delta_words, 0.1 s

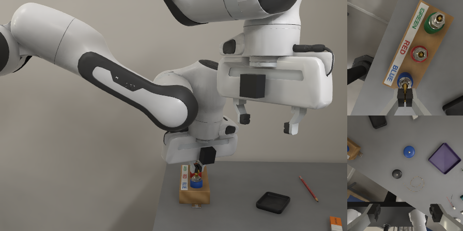R 157 110 522, 0 100 0, 62 0 -79, 80. L 62 292 794, -10 97 24, 92 0 38, 3. Camera 381, 0 19 98, 100 0 0

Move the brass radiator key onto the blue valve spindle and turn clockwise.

L right 0 cw 7 open 1
